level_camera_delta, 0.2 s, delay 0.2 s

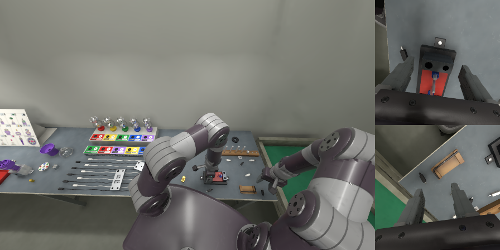R 416 720 205, -1 100 0, -88 -1 47, 50. L 125 797 279, 0 100 0, 2 0 100, 84. Base. Camera 869, 0 76 65, 100 0 0

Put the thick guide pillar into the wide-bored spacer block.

R476487616501476500500 L469470537499484500500 B500500500
